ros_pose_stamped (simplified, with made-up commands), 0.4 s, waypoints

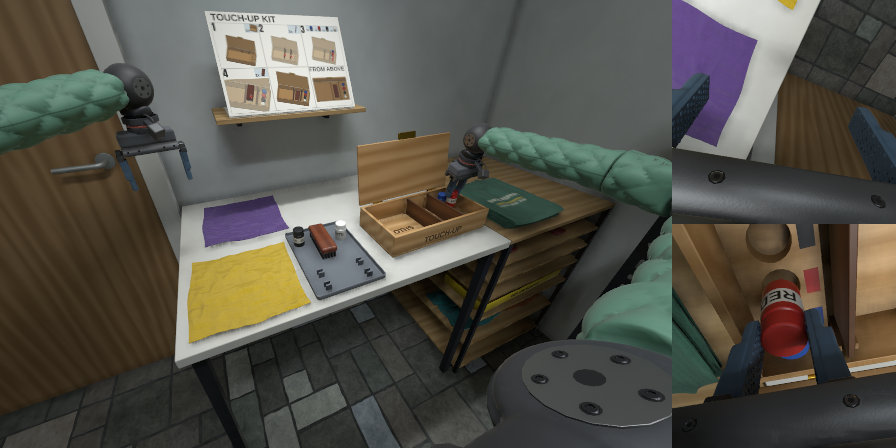R 615 -908 90, 20 -4 -98, 16 99 0, 33. L 904 -66 247, 0 0 -100, 0 100 0, 110. Base. Head -35 32. Camera 135 -59 521, 69 -48 -54, -57 -82 0
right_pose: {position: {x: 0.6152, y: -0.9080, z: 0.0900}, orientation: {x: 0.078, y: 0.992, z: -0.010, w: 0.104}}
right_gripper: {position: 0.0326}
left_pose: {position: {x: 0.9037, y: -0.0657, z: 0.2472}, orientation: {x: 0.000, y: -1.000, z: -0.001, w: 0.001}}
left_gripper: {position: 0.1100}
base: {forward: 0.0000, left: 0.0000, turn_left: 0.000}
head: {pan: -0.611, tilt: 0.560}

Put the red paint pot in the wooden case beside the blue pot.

right_pose: {position: {x: 0.6147, y: -0.9079, z: 0.0829}, orientation: {x: 0.081, y: 0.991, z: -0.010, w: 0.101}}
right_gripper: {position: 0.0269}
left_pose: {position: {x: 0.9036, y: -0.0662, z: 0.2474}, orientation: {x: 0.000, y: -1.000, z: -0.001, w: 0.000}}
head: {pan: -0.609, tilt: 0.560}
